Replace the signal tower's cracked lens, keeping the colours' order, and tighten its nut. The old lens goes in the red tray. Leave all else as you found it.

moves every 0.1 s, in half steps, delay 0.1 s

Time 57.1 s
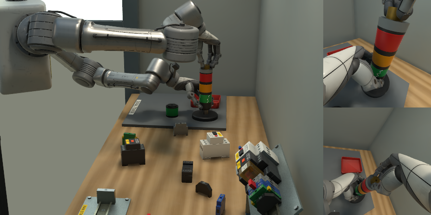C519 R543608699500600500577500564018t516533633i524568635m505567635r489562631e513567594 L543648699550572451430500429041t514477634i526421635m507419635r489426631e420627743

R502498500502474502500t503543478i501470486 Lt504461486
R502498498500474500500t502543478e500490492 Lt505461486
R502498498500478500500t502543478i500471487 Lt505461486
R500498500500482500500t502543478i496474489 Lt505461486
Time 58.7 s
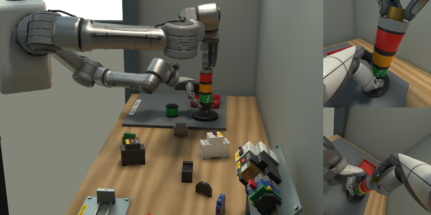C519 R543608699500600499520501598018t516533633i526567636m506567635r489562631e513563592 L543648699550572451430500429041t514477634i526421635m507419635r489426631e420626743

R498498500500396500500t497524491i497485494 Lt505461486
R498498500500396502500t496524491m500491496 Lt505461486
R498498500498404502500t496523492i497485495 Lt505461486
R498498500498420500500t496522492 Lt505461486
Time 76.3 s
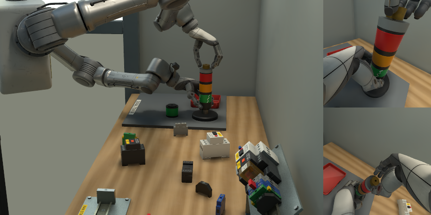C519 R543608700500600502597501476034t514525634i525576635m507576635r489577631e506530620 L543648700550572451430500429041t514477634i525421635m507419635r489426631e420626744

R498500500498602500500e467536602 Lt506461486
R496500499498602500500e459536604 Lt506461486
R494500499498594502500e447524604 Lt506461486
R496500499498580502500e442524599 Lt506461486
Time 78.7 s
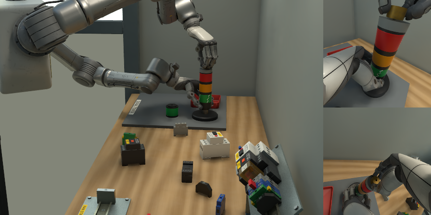C519 R543608700500600499573499432021t516532634i525568635m506569635r489565631e497524638 L543648700550572451430500429041t514477634i525421635m507419635r489426631e420626743

R501498496500398502500t501516496 Lt506461486
R502498498502398500500t501515495e528492405 Lt506461486
R502498498502400500500t501515495m500495498 Lt506461486
R502498498502398502500t501515495e524512412 Lt506461486
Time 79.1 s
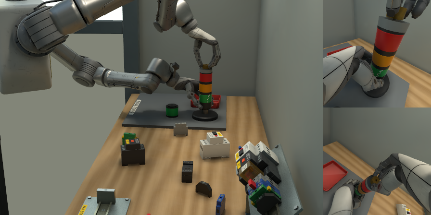C519 R543608700500600499600500504020t516532634i525568635m506569635r489564631e502518619 L543648700550572451430500429041t514477634i525421635m507419635r489426631e420626744

R502498498502398502500t501515496 Lt506461487
R502498498502410500500t501515496e510510447 Lt506461487
R502498498502428502500t501515496i499491497 Lt506461486
R502498500502440502500t501515496e491480504 Lt506461486
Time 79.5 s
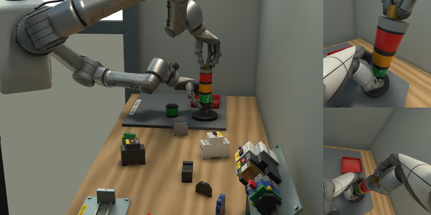C519 R543608700500600499571500570020t516533634i525569635m506569635r489564631e506519603 L543648700550572451430500429041t514477634i525421635m507419635r489426631e420626744

R502498500502444500500t500514496m500494498 Lt506461486
R502498502500446500500t500515496e509524496 Lt506461486
R502498502500446500500t500515496e533580471 Lt506461486
R502498500500446500500t501516495i499492498e540610464 Lt506461487
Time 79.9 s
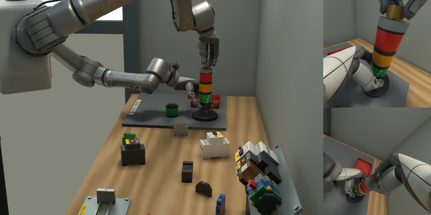C519 R543608700500600499534500594020t516532634i525568635m506569635r489564631e505518602 L543648700550572451430500429041t514477634i525421635m507418635r489426631e420626743

R502498500500440500500t501516495m500496498e535620481 Lt506461487
R502498500500424502500t501516495 Lt506461487
R502498500500410502500t501516495 Lt506461487
R500498500500402502500t501515495 Lt506461487
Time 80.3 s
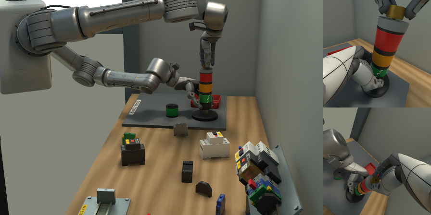C519 R543608700501600500485500599020t516532634i526568635m506569635r489564631e512541598 L543648700550572451430500429041t514477634i525421635m507418635r489426631e420626744

R498498500498402500500t500515495 Lt506461487
R498498502498414500500t500515495i498491497 Lt506461486
R498498500498432500500t500515496 Lt506461486
R496498499498464500500t500514496 Lt506461487
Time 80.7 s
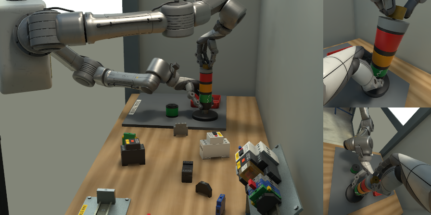C519 R543608700501600501424500565020t516533634i526569635m506569635r489564631e510553618 L543648700550572451430500429041t514477634i525421635m507418635r489426631e420626744

R496498499496490501500t500514496 Lt506461487
Rt500515495 Lt506461487
R496498499498500500500t500515496 Lt506461487
Rt500515496 Lt506462487
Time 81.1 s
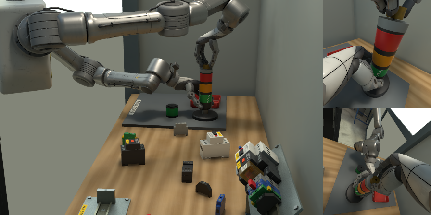C519 R543608700500600501415500552020t516533634i525569635m506569635r489564631e508553626 L543648700550572451430500429041t514477634i525421635m507418635r489426631e420626744

Rt500510497i499494498m500497499 Lt506461487
R496498499498502500500t500503499i500498500m500499500 Lt506461487
Rt500500499i500501500m500501500e495496515 Lt506461487
R498498498500504500500t500500499r500501500 Lt506461487
R498498498500510500500t500500499i500501500m500501500r500502500 Lt506461487
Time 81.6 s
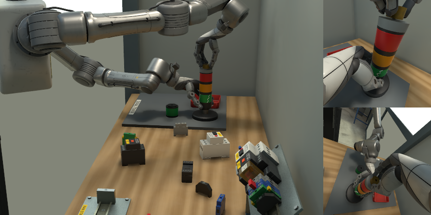C519 R543607700500600500415500553023t515531634i525570635m506570635r489564631e508553627 L543648700550572451430500429041t514477634i525421635m507418635r489426631e420626744

R497500496498532500500t500499500i500501500m500502500r500502500 Lt506461486
R497500496500558500500t500498501i500504500m500504500r500504500e523494418 Lt506461486
R499498496502582500500t499496501i500505500m500505500r500507500 Lt506461486
R499498494502596502500r500509500e512462392 Lt506461486
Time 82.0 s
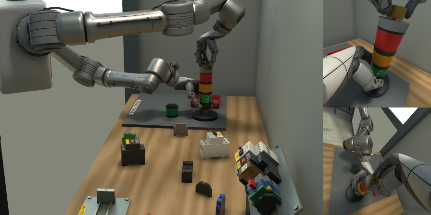C519 R543608700501600499436501577028t515528634i525573635m506573635r489568631e511551616 L543648700550572451430500429041t514477634i525421635m507419635r489426631e420626744

R497498496502596502500r500507500 Lt505461487
R498498498502592500500i499501500m500501500 Lt505461487
R498498500502582500500 Lt505461487
R496498501502574500500e483426497 Lt505461486
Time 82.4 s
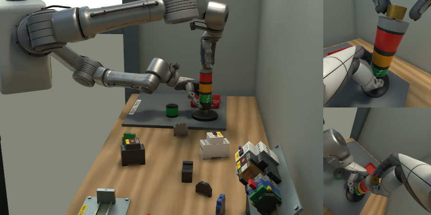C519 R543608700500600499502501600034t514526634i525576635m506576635r489576631e512539597 L543648700550572451430500429041t514477634i525421635m507419635r489426631e420626744

R496500499502570500500e487448505 Lt505461486
R496500499502572500500e501504494 Lt505461486
R498502498502578500500e511542496 Lt505461487
R500500500502584500500 Lt505461487
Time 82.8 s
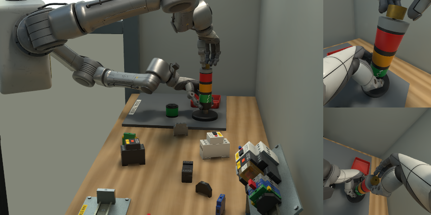C519 R543608699499600499554501584034t514526634i525576635m506576635r489576631e510530595 L543648700550572451430500429041t514477634i525421635m507419635r489426631e420626744

R498498502500592500500 Lt505461486
R498498502498598498500e496500572 Lt505461486
R498500502498602498500 Lt505461487
R498498502498602498500e484498599 Lt505461487
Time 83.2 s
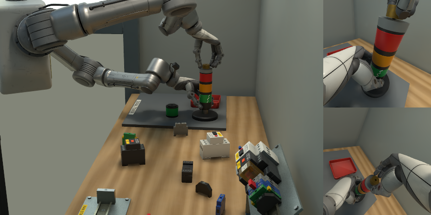C519 R543608699499600500593501538034t514526634i524576635m506576635r489576631e510533602 L543648700550572451430500429041t514477634i525421635m507419635r489426631e420626744

R500498500498602498500 Lt505461487
R498498500498604498500e474508607 Lt505461486
R498500500498602500500e466506610 Lt505461486
R498498500496602501500 Lt505461486
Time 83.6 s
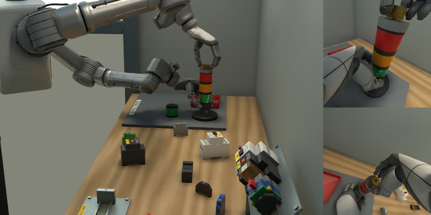C519 R543608700500600501592501461034t514526634i524576635m506576635r489576631e506534623 L543648700550572451430500429041t514477634i525421635m507419635r489426631e420626744

R498498498496602501500e457528606 Lt505461486
R495502497496596503500e444516609 Lt505461487
R496498499498582500500e440516603 Lt505461486
R494494501500562500500e450524581 Lt505461486
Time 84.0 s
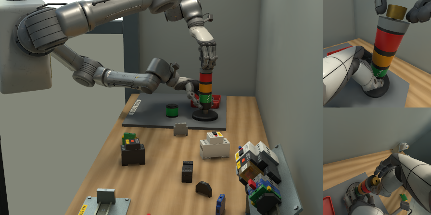C519 R543608700500600500533500406034t514526634i524576635m506576635r489576631e497536644 L543648700550572451430500429041t514477634i525421635m507419635r489426631e420626744

R496496499500530500500 Lt505461486
Lt505461486
Lt505461486
Lt505461486
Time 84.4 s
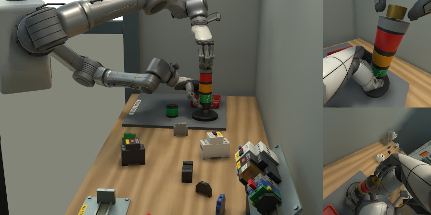C519 R543607700500600500513500401034t514526634i524576635m506576635r489576631e491538653 L543648700550572451430500429041t514477634i525421635m507419635r489426631e420626744

Rt501503500i500497500m500498500r500497500 Lt505461487
Rt501505500i500495500m500496500r500495500 Lt505461486
R498500498500498500500t501505500i500495500m500496500r500495500 Lt505461486
Rt501504500i500495500m500496500r500495500 Lt505461486
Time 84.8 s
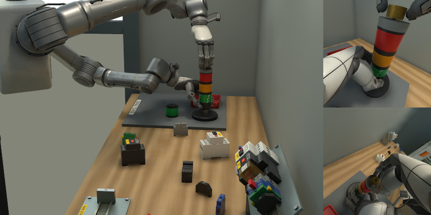C519 R543608700500600500514500401029t515528634i525573635m506574635r489574631e491538653 L543648700550572451430500429041t514477634i525421635m507419635r489426631e420626744

R499498496500498500500t501504500i500495500m500496500r500495500 Lt505461486
R499498496500496500500t500499500i500499500m500496500r500495500 Lt505461486
R499500496500486500500m500495500r500494500 Lt505461486
R500500498500464500500t501506499i500495499m500500499r500497500 Lt505461486
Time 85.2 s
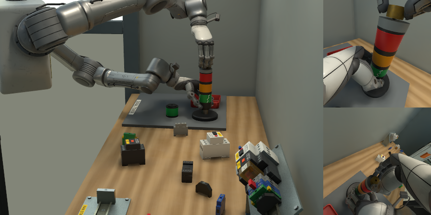C519 R543607700500600500516500401023t515530635i525570636m506570635r489567632e491537653 L543648700550572451429500429041t514477634i525421635m507419635r489426631e420626744

R500498498500438500500t501514497i499492498m500499499e516456458 Lt505461486
R499498496500416500500t502519495i499490497m500497499 Lt505461486
R499498496500406500500t502518495i499490497m500496499 Lt505461486
R499498496502402500500t501517495m500496498e525454420 Lt505461486
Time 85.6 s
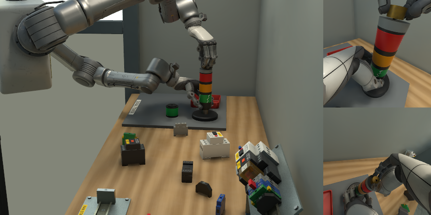C519 R543608700500600499564499423020t516532634i525568636m506569635r489564632e495528643 L543648700550571451429500429041t514477634i525421635m507419635r489426631e420626744

R501498496502400500500t501517495 Lt505461486
R501498496502398500500t501517495 Lt505461486
R501498496500400502500t501517495e528490405 Lt505461487
R501498496500400502500t501517495 Lt505461486
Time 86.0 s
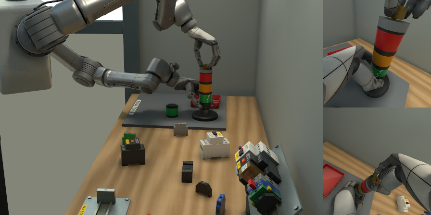C519 R543608700500600499599500489020t516533634i525568635m506569635r489564632e501520625 L543648700550572451430500429041t514477634i525421635m507419635r489426631e420626744

R502498498502400500500t501517495e523508410 Lt505461486
R502498498502400500500t501516495 Lt505461486
R502498498502406502500t501516495e511508439 Lt505461486
R502498498502420502500t501516495 Lt505461486
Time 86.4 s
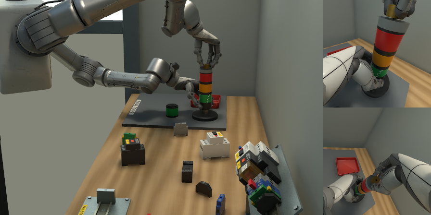C519 R542608700500600498585500553020t516533634i525568636m506569635r489564632e505520606 L543648700550572451430500429041t514477634i525421635m507419635r489426631e420626744

R502498498502432502500t501516495e493484495 Lt505461486
R504498499502438500500t501516495 Lt505461486
R504496501502444500500t501515495e509522496 Lt505461486
R502496502500446500500t501515496i498489497e531574472 Lt505461487
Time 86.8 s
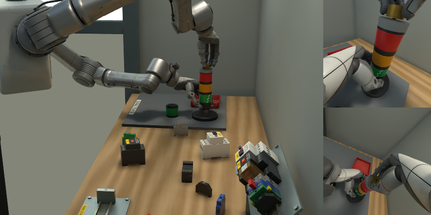C519 R543608700500600499539500592020t516533634i525568636m506569635r489564632e504517602 L543648700550572451430500429041t514477634i525421635m507419635r489426631e420626744

R502498500500444500500t501516495i498490497e537602468 Lt505461487
R502498500500436500500t501517495m500496499e535626483 Lt505461487
R502498500500424502500t501517495e527630511 Lt505461487
R502498500500412502500t501517495 Lt505461487
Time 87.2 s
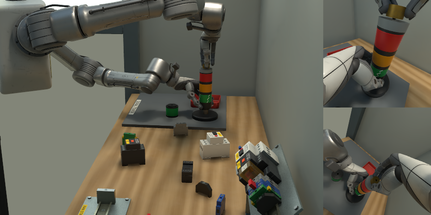C519 R543608700501600499493501600020t516533634i525568636m506569635r489564632e511536596 L543648700550572451430500429041t514477634i525421635m507419635r489426631e420626744

R500498500500404502500t501517495 Lt505461487
R500498502498406502500t501516495 Lt505461487
R500498502498418502500t501516495 Lt505461486
R498498500498440502500t501516495 Lt505461487
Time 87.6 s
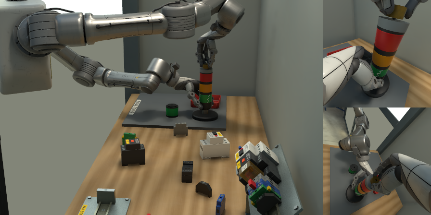C519 R543607700501600500431500572020t516533634i525569636m506569635r489564632e512552611 L543648700550572451430500429041t514477634i525421635m507419635r489426631e420626744

R496498501498470500500t501515495i499489496 Lt505461487
Rt501515495 Lt505461487
Rt501515495 Lt505461487
Rt501516495 Lt505462487
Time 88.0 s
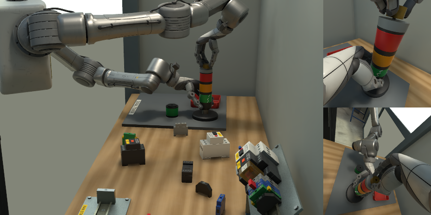C519 R543608700500600500418500557020t516533634i526568635m506569635r489564632e509554623 L543648700550572451430500429041t514477634i525421635m507418635r489426631e420626744

Rt500510497i499494498m500497499 Lt505462487
Rt500502500i500499500m500499500 Lt505462487
R496498499500504500500t500499500i500501500m500501500 Lt505461487
Rr500501500 Lt505461487
R498498498500512502500t500500499i500501500m500501500r500502500e502492498 Lt505461487
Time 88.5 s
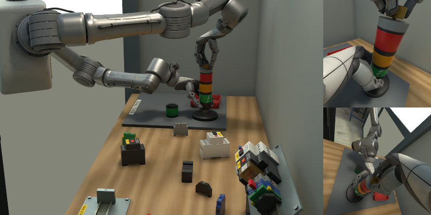C519 R543607700501600500419500558023t515531634i526570636m506570635r489564632e509554623 L543648700550572451430500429041t514477634i525421635m507418635r489426631e420626744

R498498500500536502500i500501500m500501500r500502500 Lt505462487
R498498498500564500500t499497500i500504500m500504500r500505500 Lt505461486
R497500494500584500500t499494500i499507500m500505500r500508500 Lt505461486
R497498496502594500500i499505500r500510500e508464403 Lt505461487
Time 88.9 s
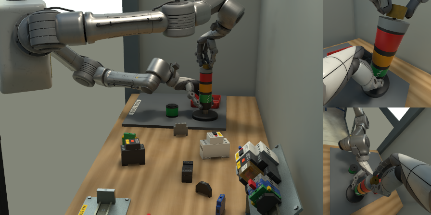C519 R543607700501600499443501582028t515529634i526573635m506573635r489568632e512551612 L543648700550572451430500429041t514477634i525421635m507419635r489426631e420626744

R498498498502592502500t500497500m500502500 Lt505461487
R498498500502588502500e491434455 Lt505461487
R498498500502582500500t500501500e484416483 Lt505462487
R496498499502574500500 Lt505461486
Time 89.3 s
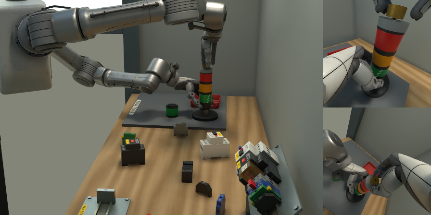C519 R543607700500600499508501600035t514524634i525576635m506576635r489577632e512540596 L543648700550572451430500429041t514477634i525421635m507419635r489426631e420626744

R496500499502572500500e495482497 Lt505461487
R496502501502580500500e507528497 Lt505461487
R500500500502588498500 Lt505462487
R500498502500594498500 Lt505461486
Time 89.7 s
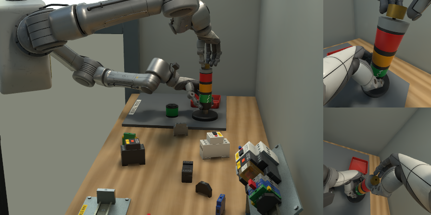C519 R543608699499600500563501578035t514525634i525576635m506576635r489577632e510533594 L543648700550572451430500429041t514477634i525421635m507419635r489426631e420626744

R498500502500598500500 Lt505461486
R498500502500600498500e493500581 Lt505461487
R498500500498600498500 Lt505461487
R498498500498600500500e481498601 Lt505461487
